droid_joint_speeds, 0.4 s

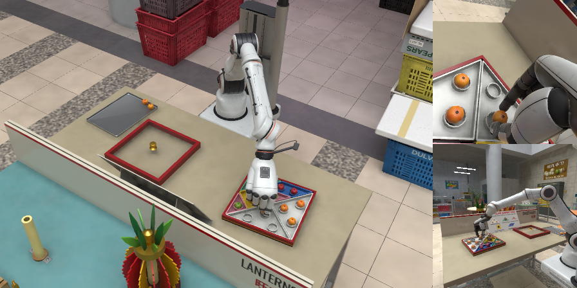R joints -44 28 83 -24 39 12, 597 499 54, 0 0 -100, 86 51 0, 11, tips 22 44 177, 22 88 179, 9 63 91, -14 60 81, -31 58 74. Torso joints 342. Base. Camera 1650 963 1348, -63 -41 -66, -56 83 2

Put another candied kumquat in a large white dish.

[0.00, 0.02, 0.03, 0.00, -0.06, 0.04, 1.00, 0.000, -0.003, 0.000, -0.001, 0.006, 0.001, 0.000, -0.002, 0.011, 0.000, -0.003, 0.012, 0.001, -0.003, 0.009, 0.000, 0.000, 0.000, 0.000]
